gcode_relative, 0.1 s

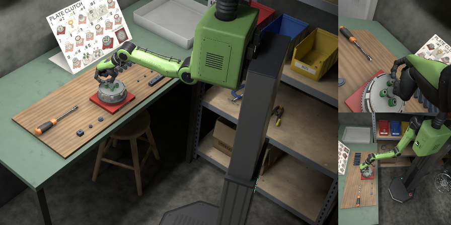R 586 -175 966, 0 0 -100, 100 -6 0, 0, tips 11 37 107, 26 52 109, 7 45 70, -10 42 62. Base. Camera -223 1238 2317, 24 -68 -69, -93 -37 4

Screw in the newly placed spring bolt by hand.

M100 (thumb) 0.9 -0.1 -0.6
